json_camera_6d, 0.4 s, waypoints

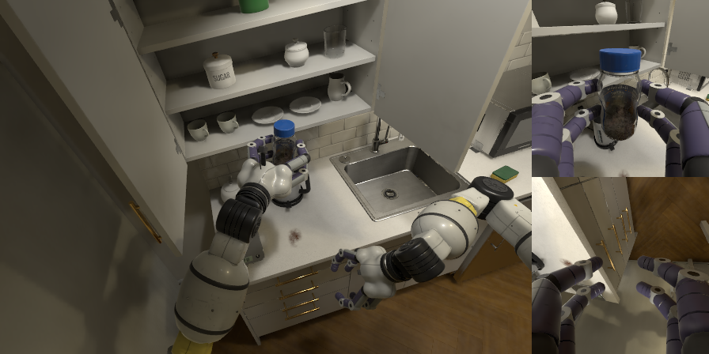R 281 372 967, -32 48 81, 5 87 -49, 66, tips 30 -46 234, 29 46 234, -29 46 234, -29 -46 234. L 61 -87 881, 36 -56 75, 93 20 -30, 69, tips 29 46 234, 29 -49 234, -29 -49 234, -29 46 234. Camera 1981, -15 -72 -68
{"right": {"position": [0.281, 0.372, 0.967], "rotation": [0.944, 0.115, 0.309, 0.055, 0.870, -0.490], "gripper": 0.066, "thumb": [0.030, -0.046, 0.234], "index": [0.029, 0.046, 0.234], "middle": [-0.029, 0.046, 0.234], "ring": [-0.029, -0.046, 0.234]}, "left": {"position": [0.061, -0.087, 0.881], "rotation": [-0.017, -0.804, -0.595, 0.932, 0.203, -0.301], "gripper": 0.069, "thumb": [0.029, 0.046, 0.234], "index": [0.029, -0.049, 0.234], "middle": [-0.029, -0.049, 0.234], "ring": [-0.029, 0.046, 0.234]}}

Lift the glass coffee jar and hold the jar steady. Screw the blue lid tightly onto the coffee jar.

{"right": {"position": [0.281, 0.372, 0.967], "rotation": [0.943, 0.116, 0.312, 0.055, 0.870, -0.490], "gripper": 0.066, "thumb": [0.030, -0.046, 0.234], "index": [0.029, 0.046, 0.234], "middle": [-0.029, 0.046, 0.234], "ring": [-0.029, -0.046, 0.234]}, "left": {"position": [0.034, -0.232, 0.836], "rotation": [-0.087, -0.794, -0.601, 0.985, 0.021, -0.171], "gripper": 0.055, "thumb": [0.029, 0.019, 0.226], "index": [0.029, -0.011, 0.223], "middle": [-0.029, -0.010, 0.222], "ring": [-0.029, 0.011, 0.224]}}
